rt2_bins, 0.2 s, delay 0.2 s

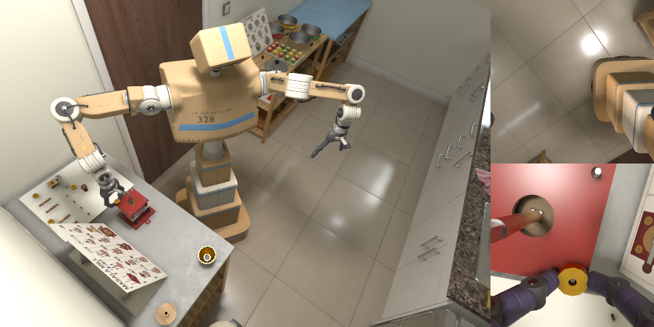R 209 -522 143, -1 0 -100, 70 -71 -1, 19, tips 0 -18 146, 0 18 147. L 385 414 403, 0 0 -100, 0 -100 0, 126, tips 0 75 146, 0 -74 147. Base. Camera 955 -293 1305, -54 29 -79, 34 93 10

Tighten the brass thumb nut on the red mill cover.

0 129 128 128 128 127 193 212 128 122 130 128 137 130 128 128 128 128 128 128 0 128 128 128 128 128 128 128 128 128
